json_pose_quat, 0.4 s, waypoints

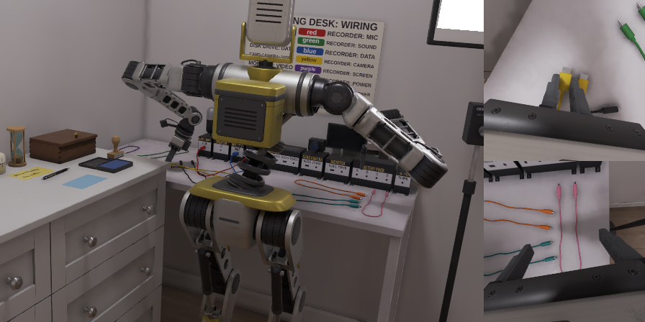R 385 -321 882, 46 8 -88, 17 -99 0, 110. L 344 475 775, -13 40 -91, 95 31 0, 18. Base. Camera -1416 -510 1346, 90 35 -26, 38 -92 8
{"right": {"position": [0.385, -0.321, 0.882], "rotation": [0.022, -0.967, -0.083, -0.242], "gripper": 0.110}, "left": {"position": [0.344, 0.475, 0.775], "rotation": [0.175, -0.576, -0.789, -0.126], "gripper": 0.018}, "base": [0.000, 0.000, 0.000]}

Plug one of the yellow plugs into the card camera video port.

{"right": {"position": [0.384, -0.321, 0.883]}, "left": {"position": [0.354, 0.411, 0.822], "rotation": [0.167, -0.666, -0.711, -0.151], "gripper": 0.000}}
